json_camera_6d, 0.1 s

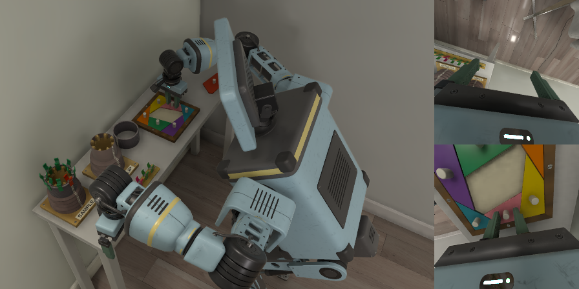R -176 -165 1736, -5 63 77, -85 -43 30, 28. L -234 221 1082, -5 64 77, -37 70 -61, 110. Base. Camera 1267, 5 -64 -77
{"right": {"position": [-0.176, -0.165, 1.736], "rotation": [-0.523, 0.642, -0.561, -0.851, -0.434, 0.296], "gripper": 0.028}, "left": {"position": [-0.234, 0.221, 1.082], "rotation": [0.927, 0.316, -0.201, -0.371, 0.704, -0.605], "gripper": 0.110}, "base": [0.000, 0.000, 0.000]}

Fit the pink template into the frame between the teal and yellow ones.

{"right": {"position": [-0.176, -0.165, 1.736], "rotation": [-0.523, 0.641, -0.562, -0.851, -0.433, 0.297], "gripper": 0.034}, "left": {"position": [-0.234, 0.221, 1.082], "rotation": [0.927, 0.316, -0.201, -0.371, 0.704, -0.605], "gripper": 0.110}, "base": [0.000, 0.000, 0.000]}
